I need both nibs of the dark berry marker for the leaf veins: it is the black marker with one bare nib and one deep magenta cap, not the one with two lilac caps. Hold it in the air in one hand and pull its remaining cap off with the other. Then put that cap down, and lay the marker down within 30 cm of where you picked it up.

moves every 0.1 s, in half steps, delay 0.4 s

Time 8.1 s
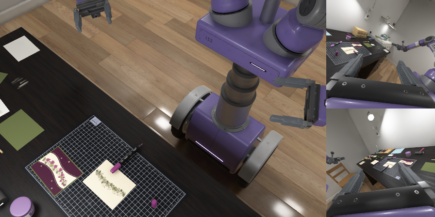C553 R445657451521507402404521481094e483597515 L575649370403507523519466592094e637575382

hold
R505504491503502499500
R512510477506504500500
R523518455515510501500
R532526435523514499500
R539532422528518497500
R543536415530520497500
R546538414532522498500
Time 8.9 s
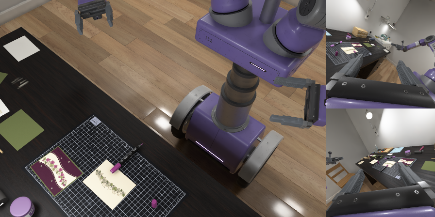C553 R447659447519510402404521484094e483596514 L575649370403507523519466592094e637575382

R546538414533522496460
R546538414533520496460
R543538415532520498460
R545538416532522498460
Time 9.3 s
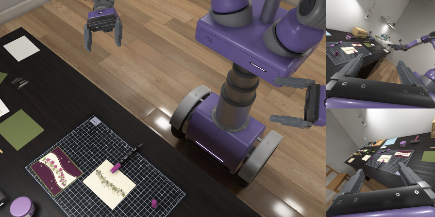C553 R455666430506530405403524502094e487586508 L575649370403507523519466592094e637575382

R547540417533522496469
R546540418535520497500
R544542420535522497500
R542540419532522498500
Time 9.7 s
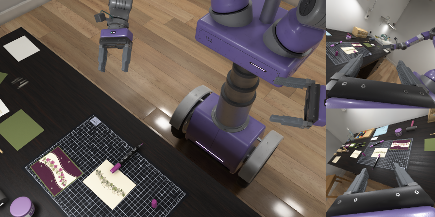C553 R465674411492551415406524523064e490581498 L575649370403507523519466592094e637575382

R541540421530522497500
R537544422530522497500
R535548421532522498500
R527552425530522499500
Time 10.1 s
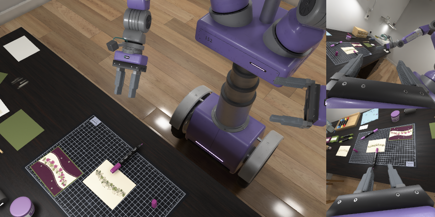C553 R475683394483571432411518542040e496578475 L575649370403507523519466592094e637575382

R517560436527520501500
R504560457522516499500e529570438
R494548475513510500500e500554468
R489530490506506500500
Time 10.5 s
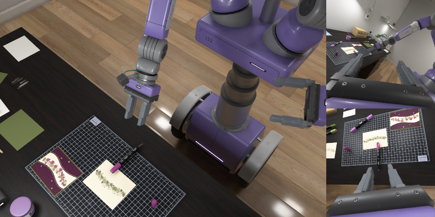C553 R483693377476585453419508558040e516580445 L575649370403507523519466592094e637575382

R495512496
hold
hold
R500500500
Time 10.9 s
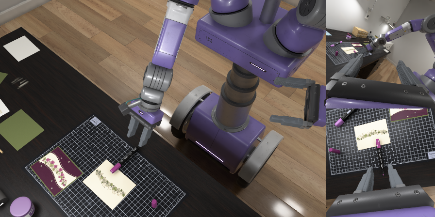C553 R484704369472591468425500566040e524594431 L575649370403507523519466592094e637575382

R498508499
R497524497
R494540494e486534491
R491550491500498500500e480544491
R491546491e481542494
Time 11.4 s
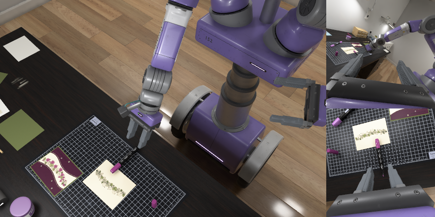C553 R483705368472591469425500567040e523595431 L575649370403507523519466592094e637575382

R494536494e487532496
R497520497499500502460e493520496
R499510497
hold
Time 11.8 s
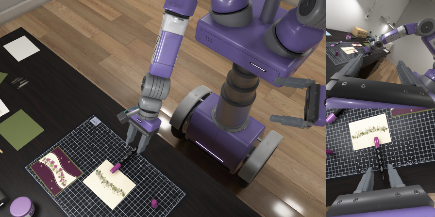C553 R482712367472591469425500566040e521602429 L575649370403507523519466592094e637575382

hold
hold
hold
hold
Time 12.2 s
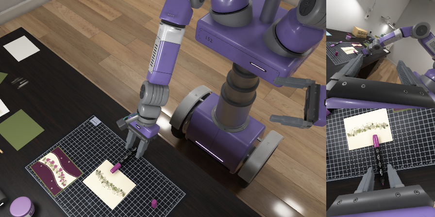C553 R481718366472591469425499566030e519607428 L575649370403507523519466592094e637575382

hold
R500490500500496500500 L486504497497502497500
R500482500499490502500 L472508495491504495500
R498478499499480504500 L454514491486508491500
R500478500501470504500 L441520487481512487500
R499474497501464504500 L430522483477514486500
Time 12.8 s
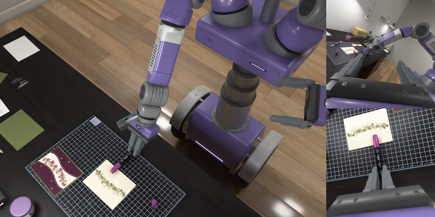C553 R481718366472591468425500566013e519607428 L575649370403507523519466592094e637575382

R500476500500464506500 L423522483476516484500
R498474499500464506500 L422524482474516483500
R500474500500462506500 L424524481474514483460
R497474501500462506500 L424526481474514483460
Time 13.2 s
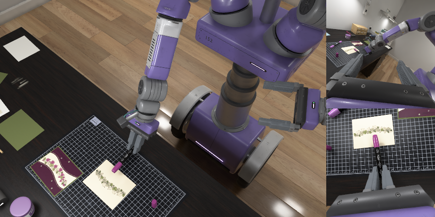C553 R481713366474590464416498555013e516603431 L566652369405515527523474594094e633575381

R497476503500462506500 L422524482472516482460
R495476503498462506500 L422524480474516483500
R495478503498462506500 L425524479474514483460
R495476503500464506500 L424526481473514485473
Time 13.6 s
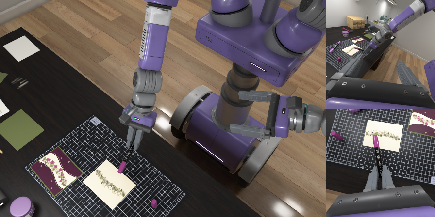C553 R481708366481589458405493530013e508600438 L549657365412532534532488594094e623576379

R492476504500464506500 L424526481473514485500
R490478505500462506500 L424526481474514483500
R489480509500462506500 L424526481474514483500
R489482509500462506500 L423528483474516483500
